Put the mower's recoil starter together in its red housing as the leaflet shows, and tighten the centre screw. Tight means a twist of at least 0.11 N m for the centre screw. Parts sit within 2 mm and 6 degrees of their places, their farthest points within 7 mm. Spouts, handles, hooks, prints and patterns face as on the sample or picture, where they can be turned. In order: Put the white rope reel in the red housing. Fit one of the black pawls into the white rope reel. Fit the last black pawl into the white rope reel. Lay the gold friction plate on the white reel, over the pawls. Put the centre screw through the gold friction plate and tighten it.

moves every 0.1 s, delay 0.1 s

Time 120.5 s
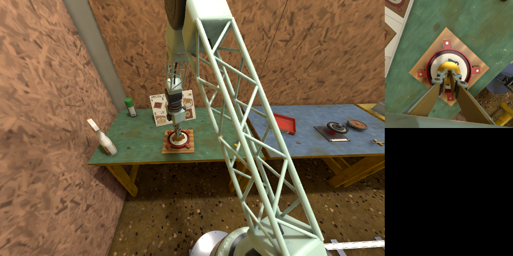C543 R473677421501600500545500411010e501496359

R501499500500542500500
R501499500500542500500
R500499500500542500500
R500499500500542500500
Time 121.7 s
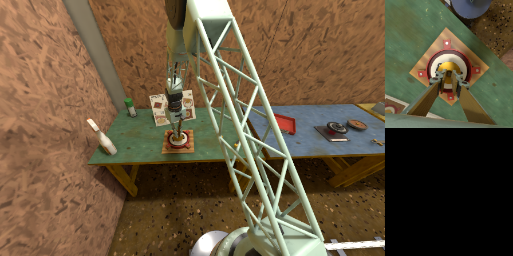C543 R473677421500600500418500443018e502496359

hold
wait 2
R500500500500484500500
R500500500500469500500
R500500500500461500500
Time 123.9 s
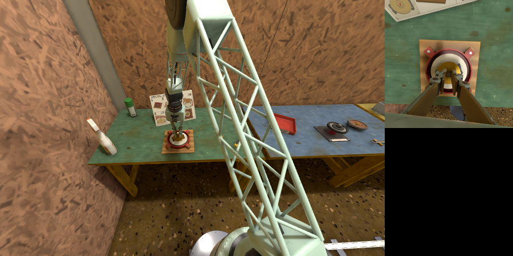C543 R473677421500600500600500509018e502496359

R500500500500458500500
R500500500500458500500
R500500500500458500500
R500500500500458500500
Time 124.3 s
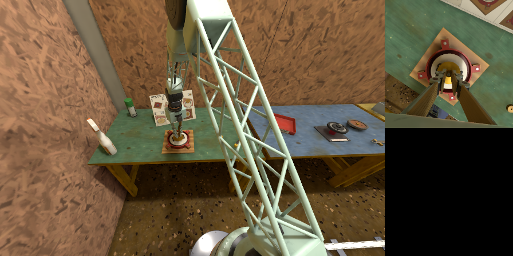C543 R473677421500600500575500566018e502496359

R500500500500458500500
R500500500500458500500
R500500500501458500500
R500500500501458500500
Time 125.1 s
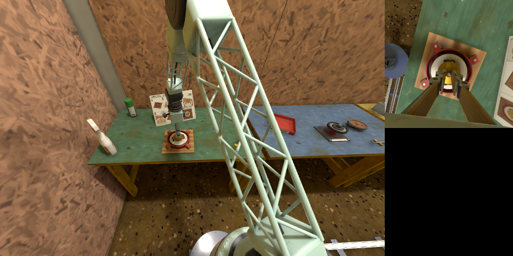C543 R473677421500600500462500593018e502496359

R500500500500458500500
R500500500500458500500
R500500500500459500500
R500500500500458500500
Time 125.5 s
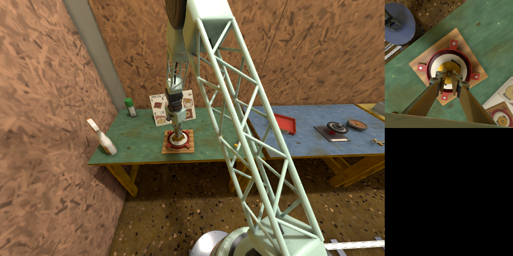C543 R473677421500600500416500554018e502496359

R500500500500458500500
R500501500500458500500
R500502500500463500482
R500501500500475500500
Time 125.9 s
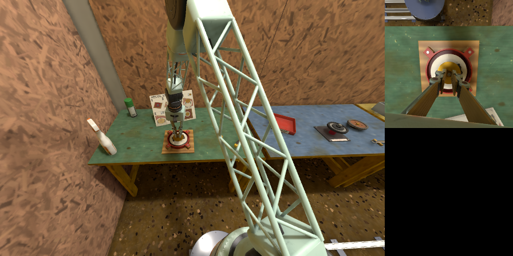C543 R473677421500600500400500495018e502496359

R500501500500486500500
hold
hold
R500500500500500500500
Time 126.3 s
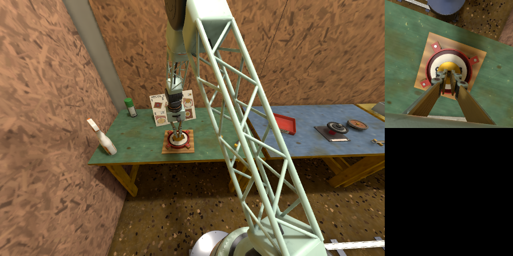C543 R473677421500600500403500477010e502496359

hold
hold
R500500500500516500500
R500500500500531500500
R500500500500539500500
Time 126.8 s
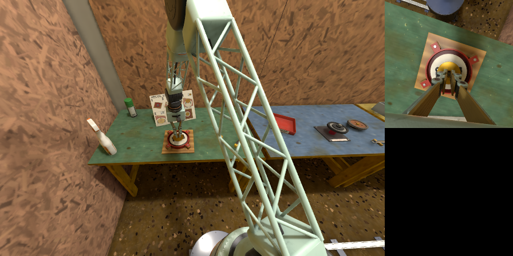C543 R473677421500600500400500492010e502496359

R500500500500541500500
R500500500500542500500
R500500500500542500500
R501500500500542500500
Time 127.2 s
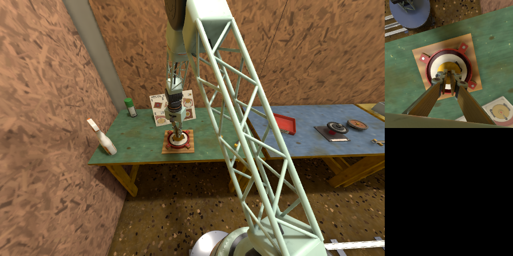C543 R473677421500600500413500550010e502496359

R500500500500542500500
R500500500500543500500
R500500500500543500500
R501500500500542500500
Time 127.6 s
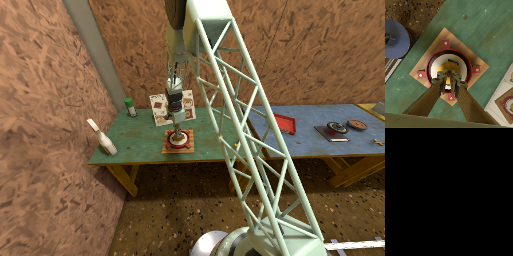C543 R473677421500600500458500591010e502496359

R501500500500542500500
R501500500500542500500
R500500500500542500500
R500500500500543500500
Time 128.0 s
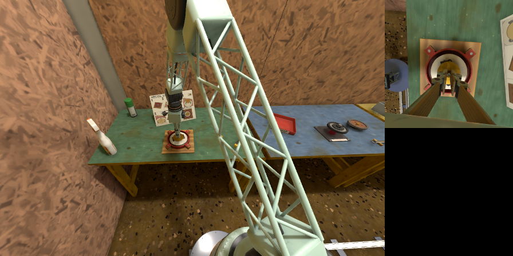C543 R473677421500600500519500598010e502496359

R500500500500542500500
R501500500500542500500
R501500500500542500500
R501500500500543500500
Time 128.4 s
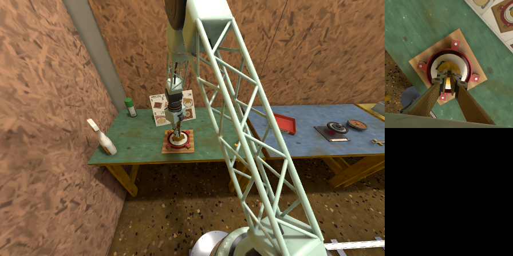C543 R473677421500600500572500569010e502496359

R500500500500543500500
R500500500500542500500
R500500500500542500500
R501500500500542500500
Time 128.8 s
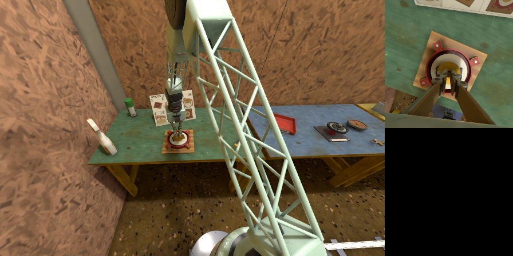C543 R473677421500600500599500514010e502496359

R500500500500542500500
R500500500500542500500
R500500500500542500500
R500500500500542500500
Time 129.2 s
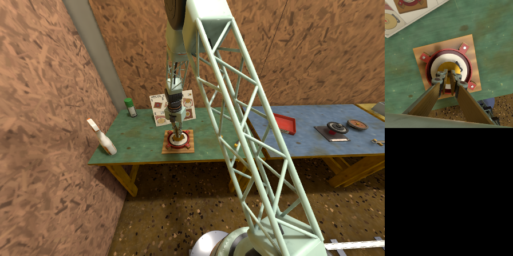C543 R473677421500600500589500454010e501496359

R500500500500542500500
R500500500500542501500
R500500500500542501500
R500500500500542500500
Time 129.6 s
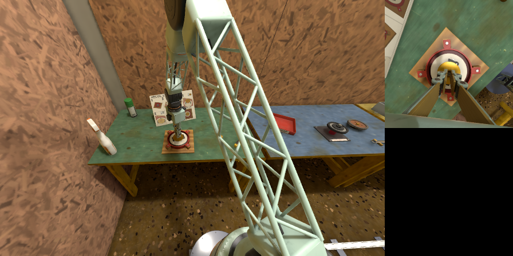C543 R473677421500600500545500411010e502496359

R500500500500542499500
R500500500500542500500
R500500500500542501500
R500500500500542501500
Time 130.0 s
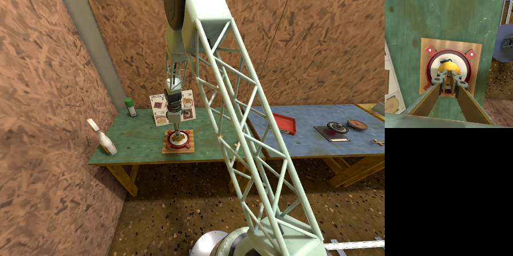C543 R473677421500600500485500401010e502496359

R500500500500542500500
R500500500500542500500
R500500500500537500510
R500500500500526500508
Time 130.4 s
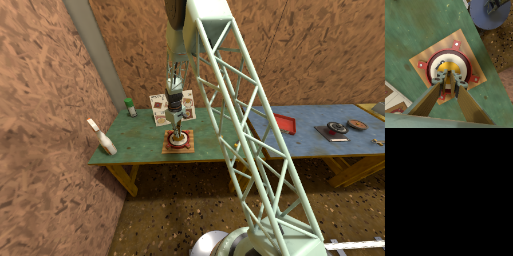C543 R473677421500600500430500428010e501496359

R500500500500514500500
hold
R500501500500501500500
hold
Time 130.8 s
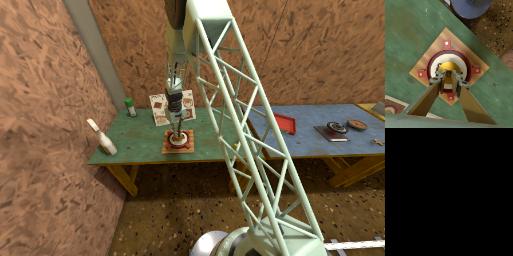C543 R473677421500600500418500442018e501496359

hold
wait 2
R500500500500484500500
R500500500500469500500
R500500500500460500500
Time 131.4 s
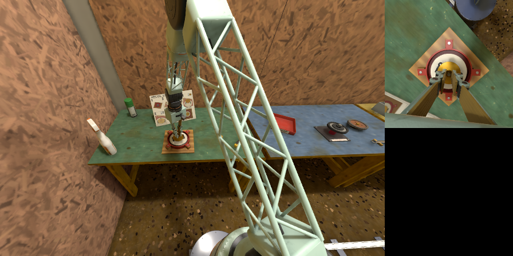C543 R473677421500600500433500426018e502496359

R500500500500459500500
R500500500500458500500
R500500500500458500500
R500500500500458500500
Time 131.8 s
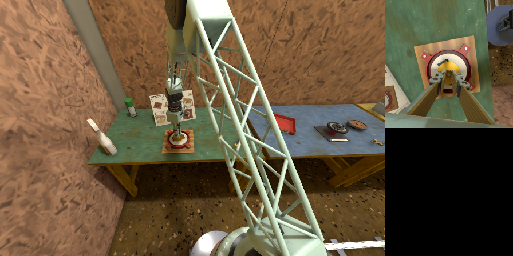C543 R473677421500600500488500401018e502496359

R500500500500458500500
R500500500500458500500
R500500500500458500500
R500500500500458500500
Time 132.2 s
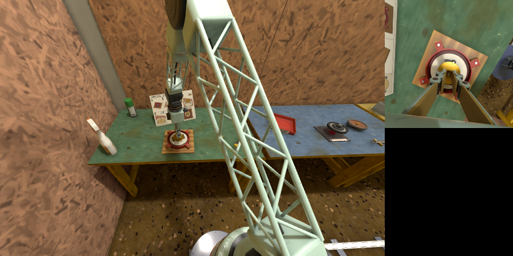C543 R473677421500600500548500412018e502496359

R500500500500458500500
R500500500500458500500
R500500500500458500500
R500500500500458500500
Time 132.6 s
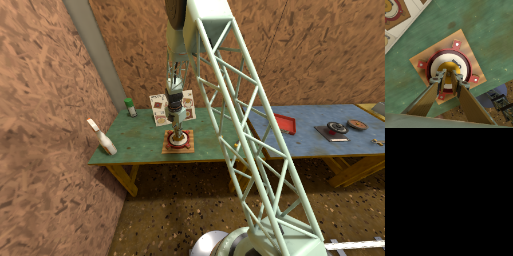C543 R473677421500600500590500457018e502496359

R500500500500458500500
R500500500500458500500
R500500500500458500500
R500500500500458500500
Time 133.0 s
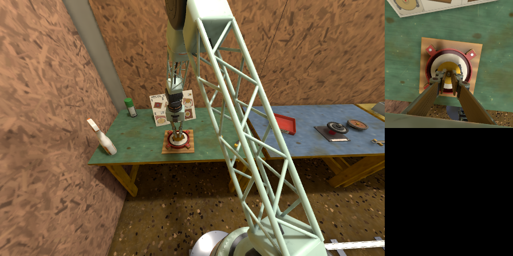C543 R473677421500600500599500517018e502496359

R500500500500458500500
R500500500500458500500
R500500500500458500500
R500500500500458500500
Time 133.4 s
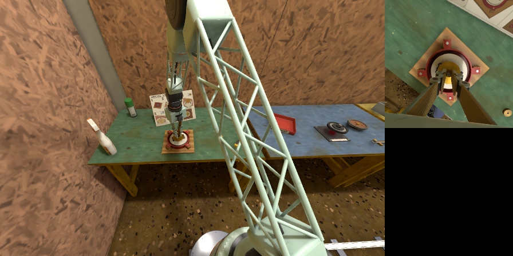C543 R473677421500600500570500571018e502496359

R500500500500458500500
R500500500501458500500
R500500500501458500500
R500500500500458500500
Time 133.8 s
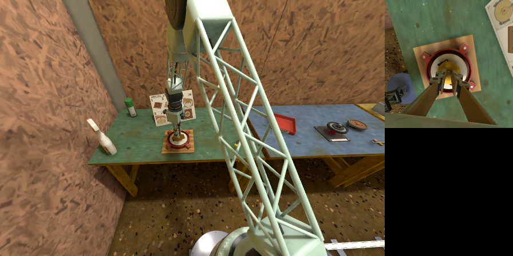C543 R473677421500600500516500599018e502496359

R500500500500458500500
R500500500500458500500
R500500499500458500500
R500500500500458500500
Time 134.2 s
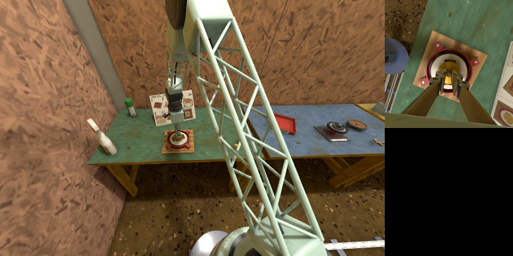C543 R473677421500600500455500589018e502496359

R500500500500458500500
R500500500500459500500
R500500500500458500500
R500500500500458500500
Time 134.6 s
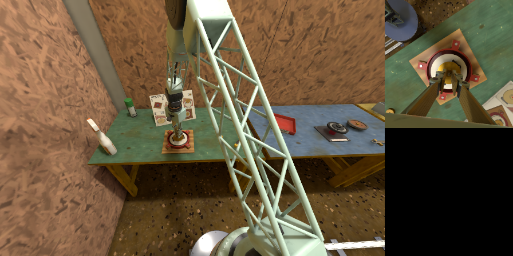C543 R473677421500600500412500547018e502496359

R500500500500458500500
R500501500500458500500
R500501500500463500482
R500501500500475500500
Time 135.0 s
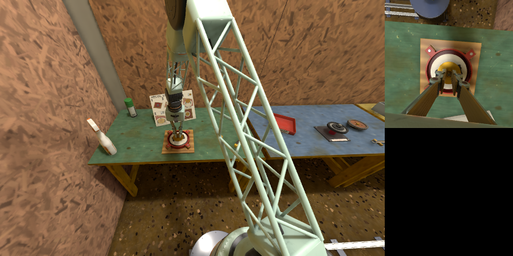C543 R473677421500600500401500489018e502496359

R500501500500486500500
hold
hold
hold
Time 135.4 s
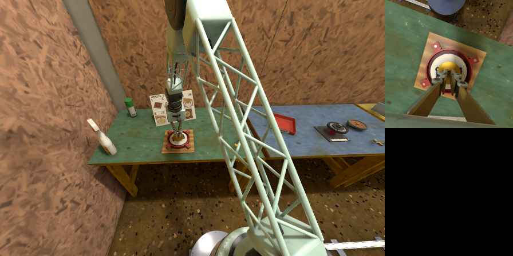C543 R473677421500600500403500477010e502496359

hold
R500501500500515500500
R500501500500531500500
R500501500500539500500
R500501500500541500500
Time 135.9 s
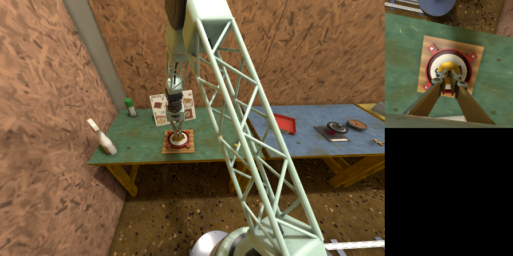C543 R473677421500600500400500505010e502496359

R500501500500543500500
R500501500500543500500
R501501500500542500500
R501500500500542500500
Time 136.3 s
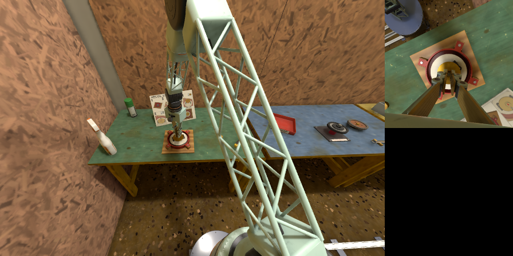C543 R473677421500600500422500563010e502496359

R501500500500542500500
R500500500500542500500
R500500500500542500500
R501500500500542500500
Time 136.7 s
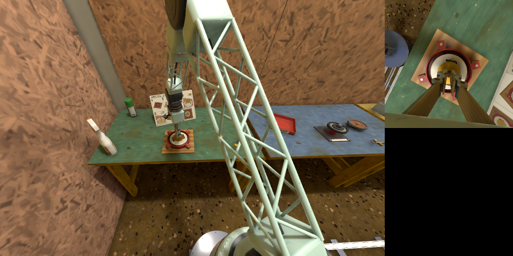C543 R473677421500600500473500596010e502496359

R501500500500542500500
R501500500500542500500
R501500500500542500500
R501500500500543500500
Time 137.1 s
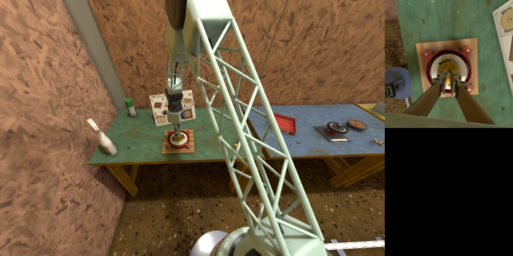C543 R473677421500600500534500594010e502496359

R501500500500543500500
R500500500500542500500
R500500500500542500500
R501500500500542500500
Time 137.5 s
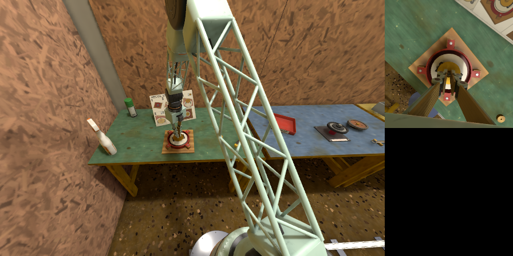C543 R473677421500600500582500557010e502496359

R501500500500542500500
R501500500500542500500
R500500500499542500500
R500500500499542500500
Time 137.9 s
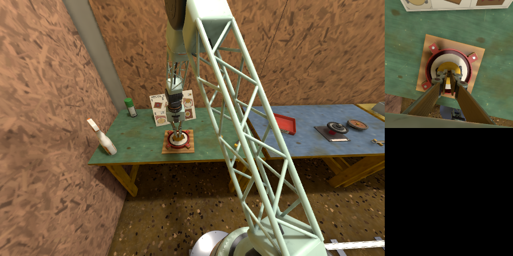C543 R473677421500600500600500499010e502496359

R500500500500543500500
R501500499501543500500
R500500500500542500500
R500500500499542501500
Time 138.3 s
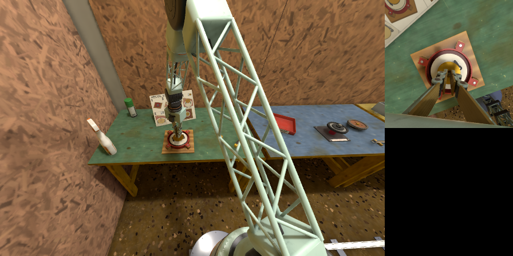C543 R474677421500600501580500440010e501496359

R500500500500542500500
R500500500501542499500
R500500500500542499500
R500500500499542502500
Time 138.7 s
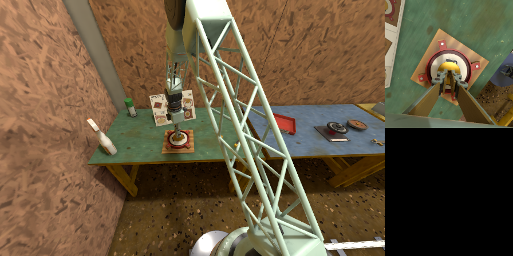C543 R474677421502600501531500405010e501496359

R500501500500542502500
R500500500501542499500
R500500500500542498500
R500501500500542500500
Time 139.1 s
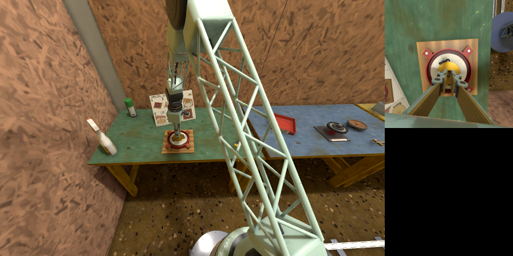C543 R474677421501600501470501405010e501496359

R500501500500542502500
R500501500500537501510
R500501500500526499508
R500501500500514499500
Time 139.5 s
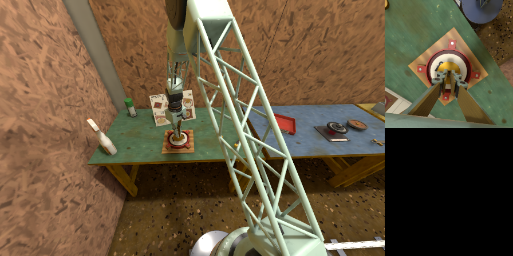C543 R473677421499600500423499436016e502496359

hold
R500501500500501500500
hold
hold
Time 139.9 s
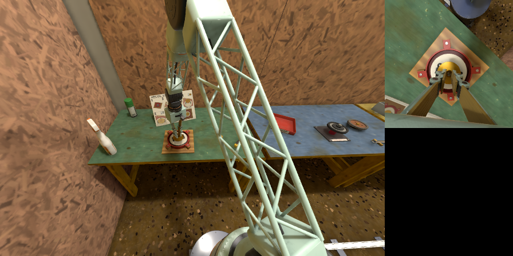C543 R473677421500600500418500443018e502496359

hold
hold
R500500500500484500500
R500500500500468500500
R500500500500460500500
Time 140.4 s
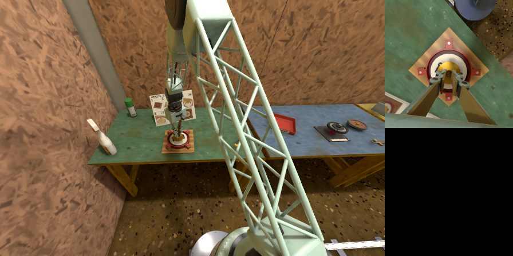C543 R474677421500600500432500426018e502496359

R500500500500459500500
R500500500500459500500
R500500500500458500500
R500500500500458500500
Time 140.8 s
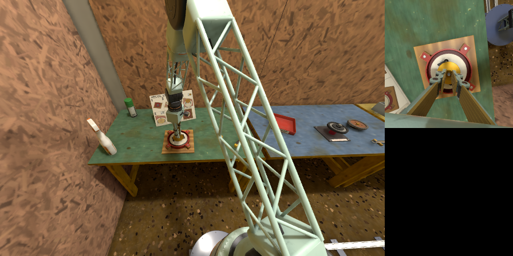C543 R474677421500600500487500401018e502496359

R500500500500458500500
R500500500500458500500
R500500500500458500500
R500500500500459500500
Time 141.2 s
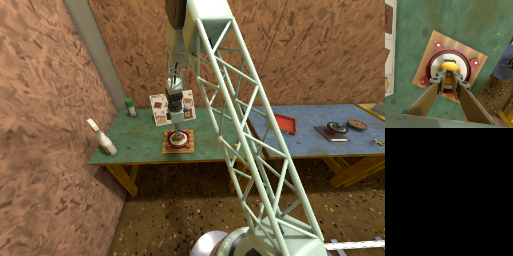C543 R474677421500600500547500412018e502496359

R500500500500459500500
R500500500500458500500
R500500500500458500500
R500500500500459500500
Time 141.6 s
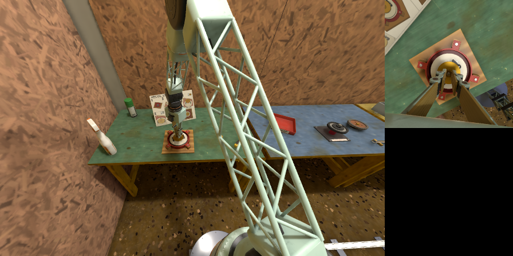C543 R474677421500600500589500455018e502496359

R500500500500459500500
R500500500500458500500
R500500500500458500500
R500500500500458500500
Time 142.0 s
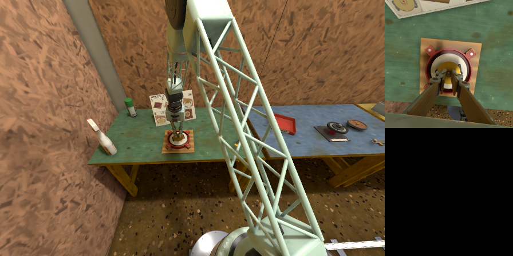C543 R474677421500600500599500515018e502496359

R500500500500458500500
R500500500500461500500
R500500500500472500500
R500501500500484500500
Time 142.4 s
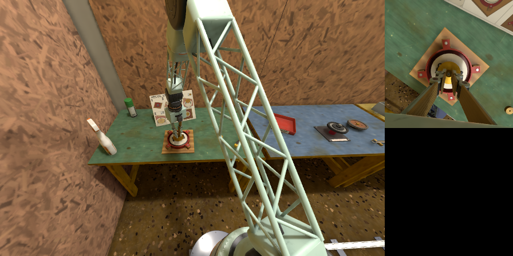C543 R473677421500600500577500563018e502496359

R500505500
R500508500500499500482
R500509500
hold
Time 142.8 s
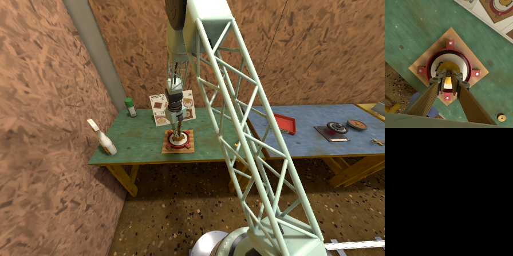C543 R473677421500600500574500568012e502496360

hold
hold
hold
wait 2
R500508500500516500500
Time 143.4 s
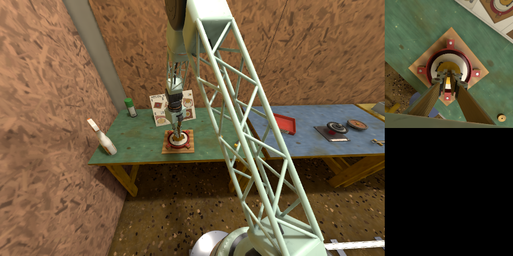C543 R473677421500600500574500568010e501496360

R500508500500531500500
R500508500500540500500
R500508500500542500500
R500508500500543500500
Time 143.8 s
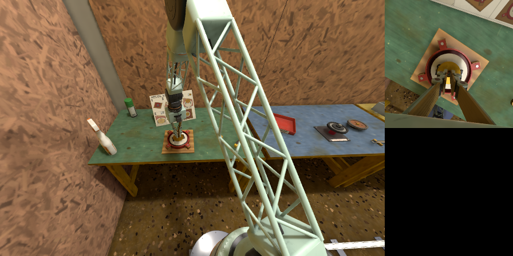C543 R473677421500600500595500531010e501496359

R500508500500543500500
R500508500500544500500
R500508500500544500500
R501508500500543500500
